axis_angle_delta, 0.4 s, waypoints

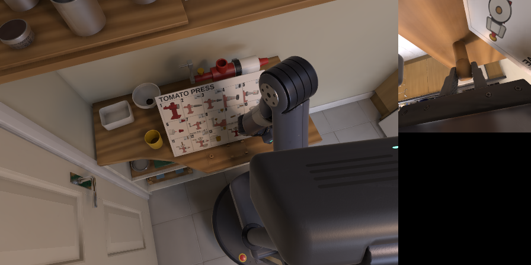R 298 -86 60, 0 -71 -70, 100 0 0, 28. Base. Camera -21 281 974, 41 -4 -91, -25 -97 -7

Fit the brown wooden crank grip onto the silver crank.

position: -0.2 -0.1 2.2; rotation: 0.40 0.02 -0.92 0.1; gripper: 0.0
base: 0.0 0.0 0.0
